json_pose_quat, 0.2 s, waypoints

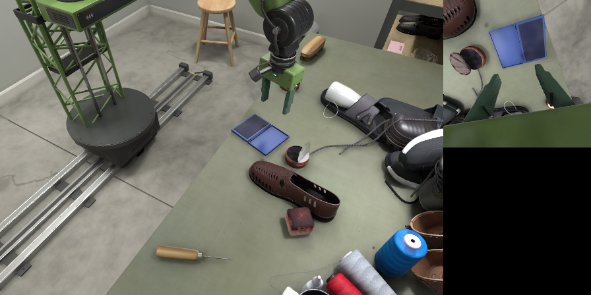R 1007 -164 871, 0 0 -100, -96 29 -1, 68. Base. Camera 1213 -827 1447, -33 58 -75, 87 50 0
{"arm": {"position": [1.007, -0.164, 0.871], "rotation": [0.000, -0.598, 0.802, -0.003], "gripper": 0.068}, "base": [0.000, 0.000, 0.000]}

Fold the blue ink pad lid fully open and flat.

{"arm": {"position": [0.995, -0.140, 0.885], "rotation": [0.001, -0.597, 0.802, -0.001], "gripper": 0.101}}
